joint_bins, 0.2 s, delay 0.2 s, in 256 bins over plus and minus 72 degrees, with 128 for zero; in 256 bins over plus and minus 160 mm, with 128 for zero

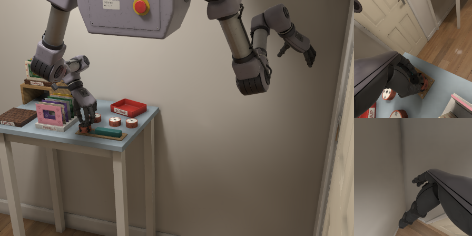R joints 13 19 106 -10 -91 91, 536 -443 341, 46 15 -87, 13 -99 -10, 96, tips 15 -12 123, 26 105 124, 5 106 125, -16 106 122, -40 102 103. L joints 1 25 77 57 -98 -122, 307 374 50, 1 0 -100, 43 90 1, 30, tips 15 -25 124, 22 -69 125, 5 -70 125, -11 -40 66, -27 -37 59. Torso joints 781. Base. Camera -1211 -495 816, 88 27 -40, 29 -96 1

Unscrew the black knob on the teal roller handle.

128 128 128 128 128 128 255 128 128 128 128 128 128 128 128 128 128 128 128 128 128 128 130 125 126 119 124 117 59 128 125 128 127 132 128 128 131 128 128 128 128 128 128 128 128 128 128 128
